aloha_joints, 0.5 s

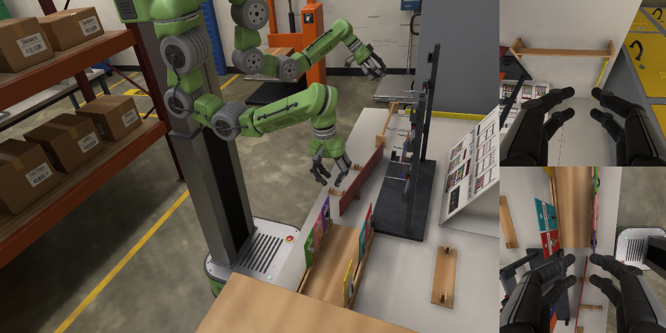R joints 1 -21 76 59 127 140 -55, 494 -201 211, 8 1 -100, -100 -1 -8, 20, tips 19 -18 147, 18 18 147, -18 18 147, -18 -18 147. L joints 54 -14 63 61 63 -102 -108, 483 531 229, 64 0 -77, 0 100 0, 24, tips 19 20 147, 18 -20 147, -18 -20 147, -18 20 147. Torso joints 765. Base. Camera 761 -995 863, -47 68 -56, 87 46 -17
[0.945, -0.240, 1.104, 1.065, 1.107, -1.789, -1.878, 0.19, 0.019, 0.020, 0.147, 0.018, -0.020, 0.147, -0.018, -0.020, 0.147, -0.018, 0.020, 0.147, 0.018, -0.369, 1.332, 1.026, 2.210, 2.448, -0.965, 0.16, 0.019, -0.018, 0.147, 0.018, 0.018, 0.147, -0.018, 0.018, 0.147, -0.018, -0.018, 0.147, 0.765, 0.000, 0.000, 0.000]

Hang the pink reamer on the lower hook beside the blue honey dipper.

[0.945, -0.241, 1.104, 1.065, 1.105, -1.788, -1.877, 0.19, 0.019, 0.020, 0.147, 0.018, -0.020, 0.147, -0.018, -0.020, 0.147, -0.018, 0.021, 0.146, 0.223, -0.353, 1.325, 0.930, 2.209, 2.430, -1.160, 0.16, 0.019, -0.018, 0.147, 0.018, 0.018, 0.147, -0.018, 0.018, 0.147, -0.018, -0.018, 0.147, 0.765, 0.000, 0.000, 0.000]
